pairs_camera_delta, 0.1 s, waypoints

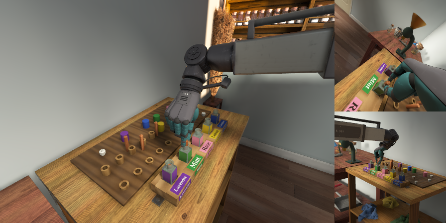R 53 79 435, 3 90 44, -52 39 -76, 0, tips 15 36 122, 15 64 123, 7 32 70, -7 29 65, -17 31 57. Camera 367, -2 -89 -46

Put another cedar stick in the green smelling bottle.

position x=-15 y=-19 z=-4 rotation rx=+0.0 ry=+0.3 rz=+0.1 grip=+15 thumb thumb_x=+0 thumb_y=-13 thumb_z=+0 index index_x=-1 index_y=+11 index_z=+1 middle middle_x=+0 middle_y=+1 middle_z=+9 ring ring_x=-1 ring_y=+0 ring_z=+6 little little_x=-1 little_y=+0 little_z=+8
